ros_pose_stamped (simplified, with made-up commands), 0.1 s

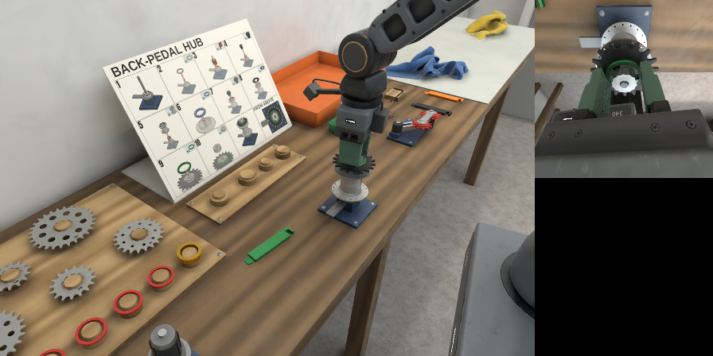R 411 -118 139, 0 0 -100, -2 -100 0, 38. Camera 256 519 548, 38 -71 -59, -89 -46 -2
pose: {position: {x: 0.4110, y: -0.1185, z: 0.1392}, orientation: {x: -1.000, y: 0.010, z: -0.001, w: 0.001}}
gripper: {position: 0.0380}

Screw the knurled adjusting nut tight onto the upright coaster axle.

pose: {position: {x: 0.4110, y: -0.1184, z: 0.1411}, orientation: {x: -1.000, y: 0.005, z: -0.001, w: 0.001}}
gripper: {position: 0.0414}
